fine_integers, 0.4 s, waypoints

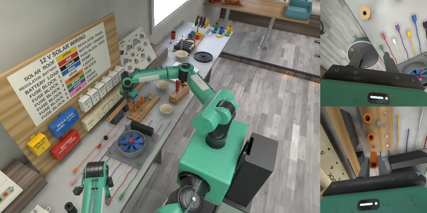R 686 -265 144, 0 0 -100, -100 0 0, 21. L 408 335 208, 0 1 -100, 76 -65 -1, 56. Base. Camera 14 584 1160, 33 -63 -70, -88 -47 1
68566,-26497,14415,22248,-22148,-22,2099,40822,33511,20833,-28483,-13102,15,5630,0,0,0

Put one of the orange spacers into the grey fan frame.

68024,-23374,18090,22299,-22106,-30,1108,40789,33557,20883,-28425,-13189,-35,5630,-26,76,4
